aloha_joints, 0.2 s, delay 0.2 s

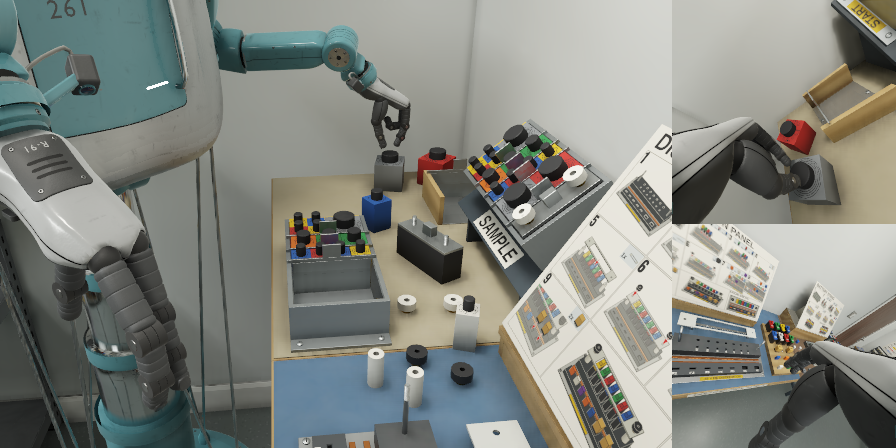R joints 31 26 -17 109 23 -93 23, 507 -253 272, 0 0 -100, 100 0 0, 96, tips 15 -12 123, 21 106 124, 4 106 125. L joints -38 13 46 117 16 -61 32, 154 572 103, 0 0 -100, -51 -86 0, 7, tips 15 -31 125, 15 -62 126, 7 -43 74. Torso joints 502. Base. Camera 814 -390 512, -57 68 -46, 77 64 -1
[-0.662, 0.219, 0.805, 2.036, 0.286, -1.061, 0.552, 0.07, 0.015, -0.031, 0.125, 0.015, -0.062, 0.126, 0.007, -0.043, 0.074, 0.540, 0.460, -0.290, 1.907, 0.395, -1.628, 0.399, 1.00, 0.015, -0.012, 0.123, 0.021, 0.106, 0.124, 0.004, 0.106, 0.125, 0.502, 0.000, 0.000, 0.000]

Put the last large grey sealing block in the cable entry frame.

[-0.647, 0.212, 0.797, 2.019, 0.268, -1.052, 0.556, 0.30, 0.015, -0.016, 0.125, 0.015, -0.077, 0.125, 0.007, -0.043, 0.074, 0.540, 0.460, -0.290, 1.907, 0.395, -1.628, 0.399, 1.00, 0.015, -0.012, 0.123, 0.021, 0.106, 0.124, 0.004, 0.106, 0.125, 0.502, 0.000, 0.000, 0.000]
